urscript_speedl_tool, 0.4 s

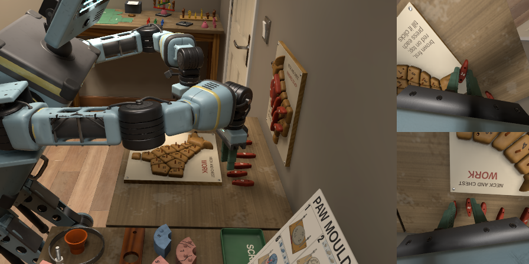R 121 633 1006, -1 100 0, -32 -1 95, 36. L -4 618 1270, 0 100 0, 74 0 68, 17. Camera 695, 3 47 88, 100 -6 0

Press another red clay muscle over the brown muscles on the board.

speedl(in_tool([-0.113, -0.086, -0.004, -0.01, -0.01, 0.33]), a=5) # right
rq_move(173) # right
speedl(in_tool([-0.061, -0.067, 0.002, -0.01, 0.00, 1.44]), a=5) # left
rq_move(255) # left
